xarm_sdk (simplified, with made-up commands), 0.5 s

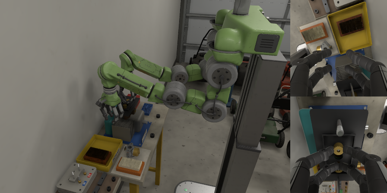R 551 -4 1076, 0 16 -99, -100 -1 0, 13, tips 18 -14 146, 18 15 146, -18 6 143, -18 -5 143. L 550 216 1109, 0 0 -100, 94 -34 0, 28, tips 18 22 147, 18 -22 146, -18 -22 146, -18 21 147. Base. Camera 156 1040 1771, 23 -83 -51, -96 -27 0
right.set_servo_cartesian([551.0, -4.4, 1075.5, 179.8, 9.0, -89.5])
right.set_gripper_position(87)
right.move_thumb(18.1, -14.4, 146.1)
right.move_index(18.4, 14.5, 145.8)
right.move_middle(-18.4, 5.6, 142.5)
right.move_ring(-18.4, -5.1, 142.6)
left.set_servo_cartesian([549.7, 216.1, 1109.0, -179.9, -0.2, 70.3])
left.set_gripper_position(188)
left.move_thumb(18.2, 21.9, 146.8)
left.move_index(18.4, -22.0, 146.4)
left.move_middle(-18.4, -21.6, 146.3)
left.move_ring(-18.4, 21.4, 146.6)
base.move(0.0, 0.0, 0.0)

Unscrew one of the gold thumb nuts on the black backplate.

right.set_servo_cartesian([535.5, -13.8, 1076.1, 180.1, 9.3, -26.9])
right.set_gripper_position(0)
right.move_thumb(18.2, -4.5, 142.2)
right.move_index(18.4, 1.4, 140.9)
right.move_middle(-18.4, -2.5, 138.6)
right.move_ring(-18.4, 2.9, 138.7)
left.set_servo_cartesian([549.5, 216.2, 1109.0, -179.9, -0.2, 70.3])
left.set_gripper_position(191)
left.move_index(18.4, -22.4, 147.0)
left.move_middle(-18.4, -21.7, 146.6)
left.move_ring(-18.4, 21.7, 146.7)
base.move(0.1, -0.2, 0.0)
